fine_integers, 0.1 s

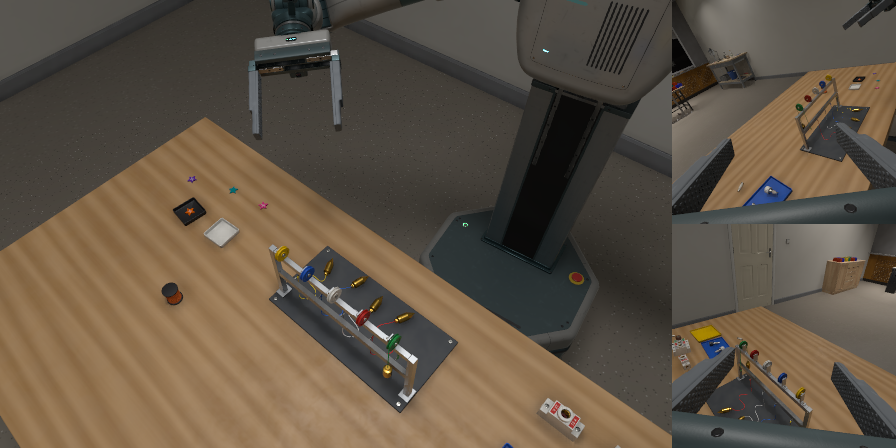R 582 -313 374, 74 59 -34, 60 -80 -8, 122. L 538 315 346, 58 -77 -27, -82 -55 -19, 128. Camera 1036 132 927, -47 -39 -79, -59 81 -5
58172,-31307,37447,-21727,-6612,-14865,12174,53838,31525,34637,18679,-11752,15610,12800

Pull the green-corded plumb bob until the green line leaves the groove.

59224,-29820,36636,-22508,-6215,-14220,11474,53804,31520,34657,18680,-11757,15615,12800
